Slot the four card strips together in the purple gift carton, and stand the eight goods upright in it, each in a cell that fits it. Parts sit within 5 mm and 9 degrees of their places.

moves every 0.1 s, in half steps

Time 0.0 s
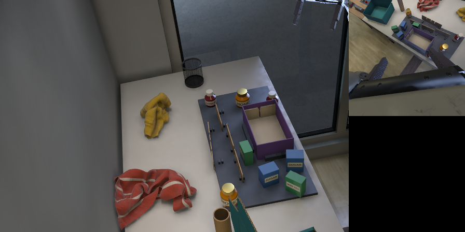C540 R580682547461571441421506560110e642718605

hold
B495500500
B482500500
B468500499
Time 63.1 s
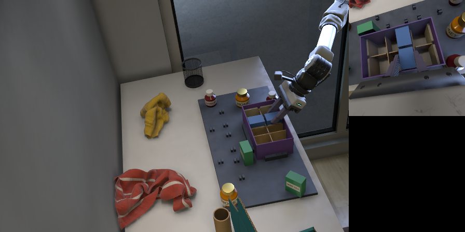C540 R542752523435576493490500599039e626701605

hold
hold
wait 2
R500486500
R500468500
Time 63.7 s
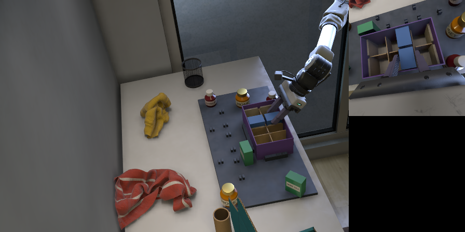C540 R542751523435576493490500599042e626700605

R500444500500502500500
R497428496500510500491e492450489
R485446482500530500500e447446463
R469474464500548500500
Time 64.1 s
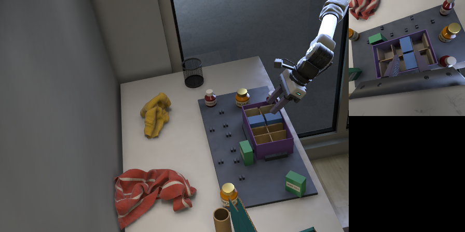C540 R541738521435576500500500600042e622691601

R460490457500558500500
R460494457500560500500
R463496456500560500500
R463498456500560500500
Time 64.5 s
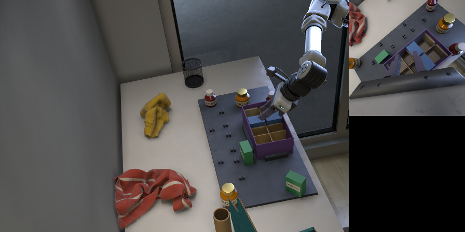C540 R533737513440576524538500593033e597685581

R463498456502560501500
R463500456502558501500e436486386
R463502456500558500500e449482386
R464504457499558502500e459484385
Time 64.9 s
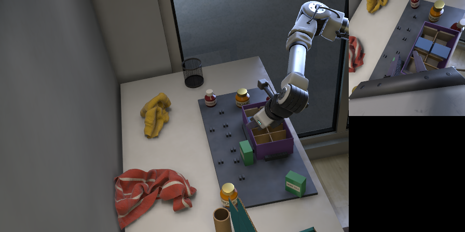C540 R524737502460576550578500562033e582683556

R466512458499558502500e466496389
R469518462500556500500e473506393
R476522473500544500500e484504415
R486522485499532502500e493500443
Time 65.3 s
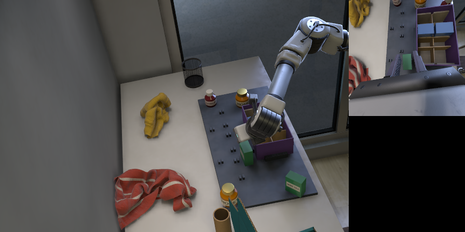C540 R517741494483576562596500527033e575683534

R494516494499518502500e497498469
R498510499500508500500e499498486
Re500496496
hold
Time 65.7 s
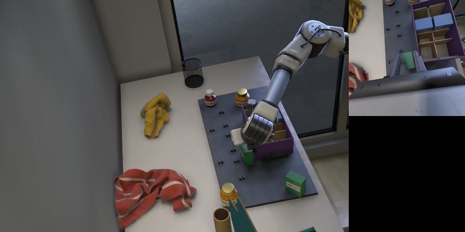C540 R517744494489576564598500517033e575682529

hold
hold
hold
R498512499
R499524497
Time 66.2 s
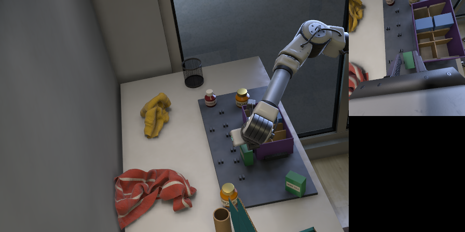C540 R517744494488576563598500518033e575683529

R501534498500498500500
R501532498500498500494
R500522500
R500510500
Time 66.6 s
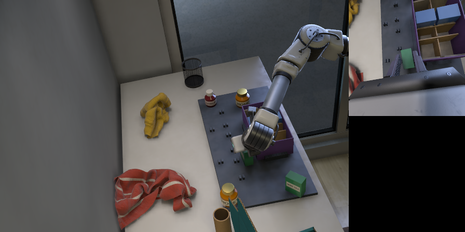C540 R517751493488576563598500519033e574686529

hold
hold
hold
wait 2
R500486500
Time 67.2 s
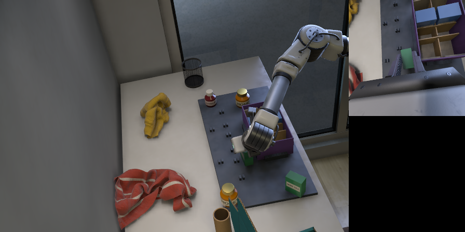C540 R517751493488577563598500519028e574686529

R500468500
R500438500
R501416503499494502500
R506412510501476503500
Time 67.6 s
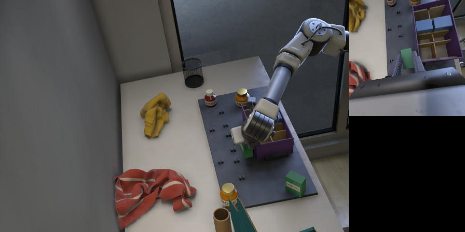C540 R517741493487577563598500519028e576679530

R512426520502458501500
R516458525501448498500
R516486525501442498500e528484589
R516498525501440498500e523516602
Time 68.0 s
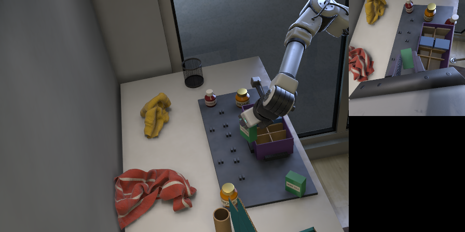C540 R520728498464576554584501555028e583669545

R516500525500440500500e525530606
R516500525500440500500e530540606
R516500525501440498500e540534600
R516502525501442498500e545540599
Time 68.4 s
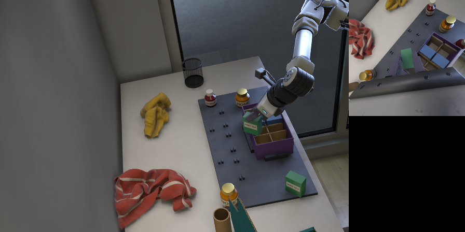C540 R523728503446576536555500583028e591677568

R519502524500442500500e549552596
R519502524500440500500e560548593
R517502523500442500500
R514502519500452500500
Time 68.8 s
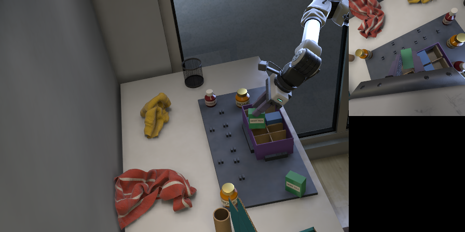C540 R527728509435576506508500600028e604686588

R510504515500464500500
R506506510500478500500
R504506505501488498500
R502504501
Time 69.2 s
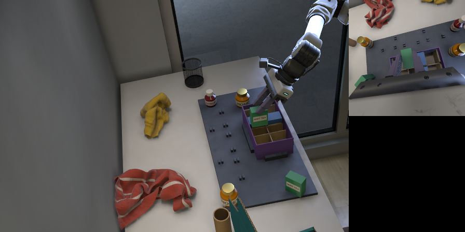C540 R529729511435576493489500599028e611690594

hold
hold
hold
hold
R500508500
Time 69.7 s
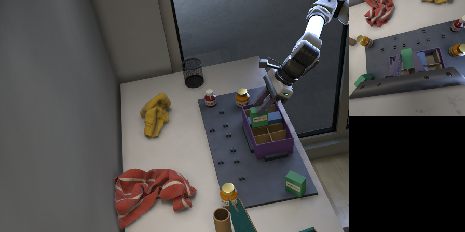C540 R529730511435576493489499599028e611691594

R499518502
R499526502
R497528501
R498530499
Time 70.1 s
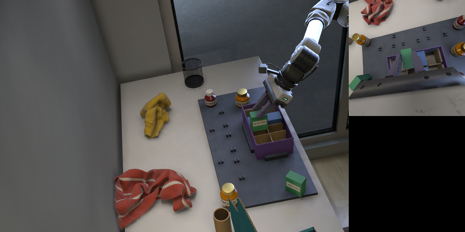C540 R528735512435576493489499599028e610693595

R498532499
R498534499
R500536500
R500534500
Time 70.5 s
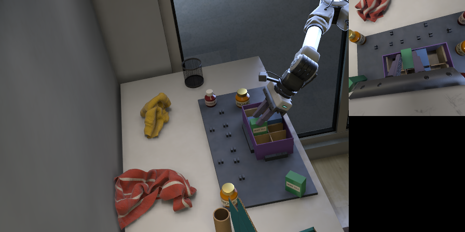C540 R528743511435576493489499599028e610697595

R500532500
R500526500
R500518500
hold
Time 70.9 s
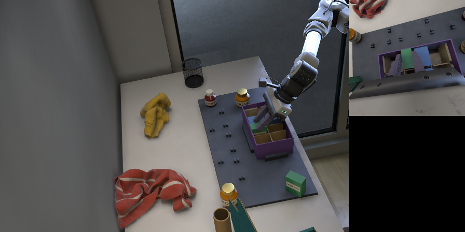C540 R528748511435576493489499599028e609701595

hold
hold
R500500500500500500505
hold
hold
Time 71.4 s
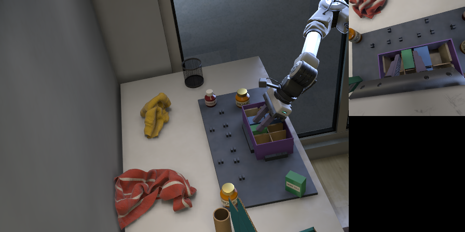C540 R528748511435576493489499599033e609701595

hold
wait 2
R501490498500502500500
R504478493500506500511
R512470470500516500500
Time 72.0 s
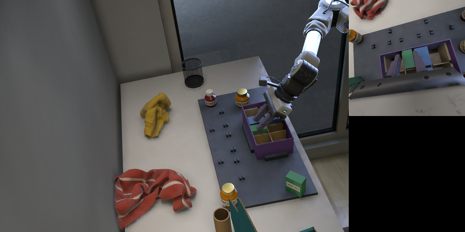C540 R529746511435576494491499600033e608699594

R519470446500526500500
R527478419500534500500
R533484404498542499500e404466384
R538490395499544497500
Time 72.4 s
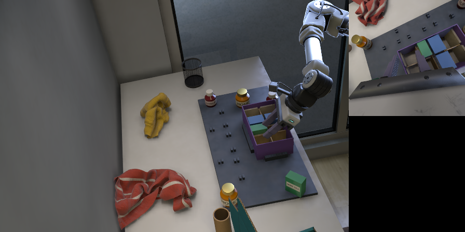C540 R533741497436576507511500599044e591693577

R539494394501544498500e420462349
R539498394500546500500e438456341
R538500395498546499500e460450342
R533504404498540499500e475470357
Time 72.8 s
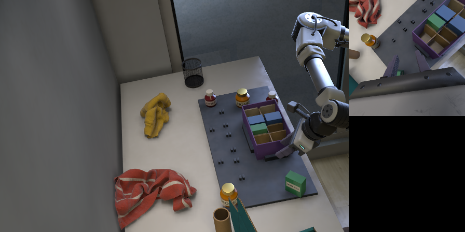C540 R541740474443577528544500590044e577684543

R529506415498534499500e488482379
R523510439498526499500e498482409
R515512460500516500500e501492441
R506512481500508500500
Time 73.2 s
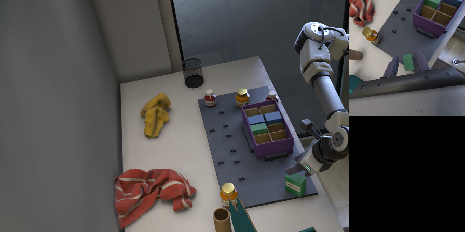C540 R547742457451578541565500576044e575681523

R502510492498504499500
hold
hold
hold
R500502500
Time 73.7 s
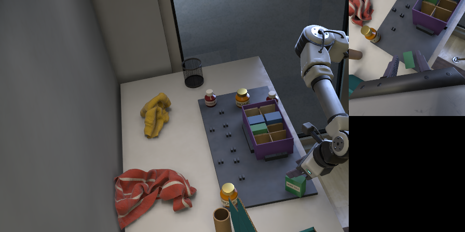C540 R547744456453578541566501575044e575682521

hold
hold
hold
R500512500
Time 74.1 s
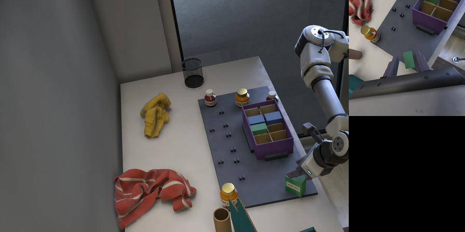C540 R547744456453578541566501575044e575682521

R501524498
R501532498
R501534498500500500482
R500524500
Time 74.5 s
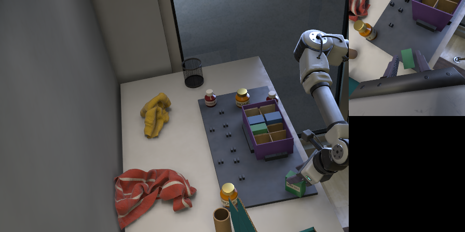C540 R548751456453578541566501575044e574685520

hold
hold
hold
hold
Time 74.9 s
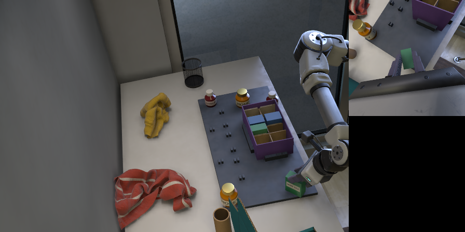C540 R547751456452578541566501575028e574686520

hold
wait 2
R500488500
R501472503500496500500
R500446509500488500500
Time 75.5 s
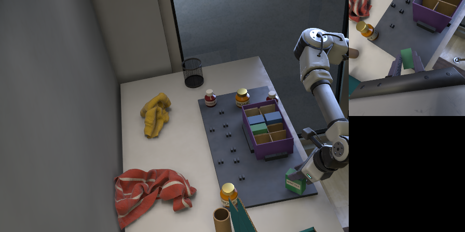C540 R548747456451578540564501577028e574684521

R497428517500478500500
R496426539500470500500
R494432563502468501500
R491446582502466501500
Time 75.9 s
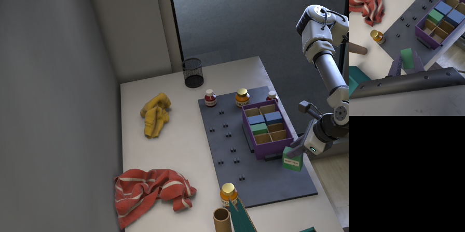C540 R547731466443577528545501589028e579674536

R490462591500464500500e536502635
R492476596500464500500e539534646
R491486598500466500500e553538642
R490492600500466500500
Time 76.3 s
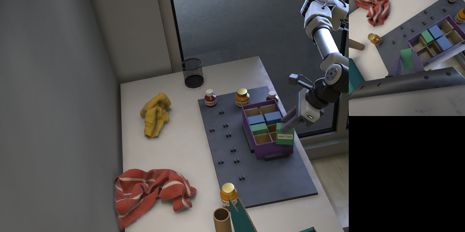C540 R545726488438577512520501598028e590678567

R490498600500466500500
R490502595500466500500
R491506589501470498500
R495510570502476501500
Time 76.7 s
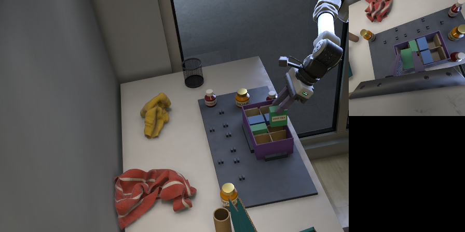C540 R543727508437577497496501600028e610687593

R496512548502482501500
R497514526500490500500
R499512511
hold
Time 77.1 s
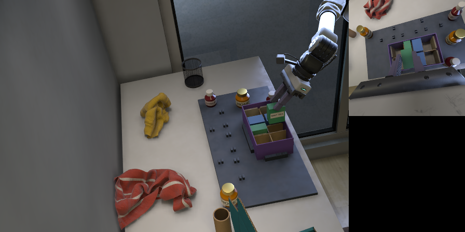C540 R543729513437577492489501599028e618692599

hold
hold
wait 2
R500508500500498500500
R500518500
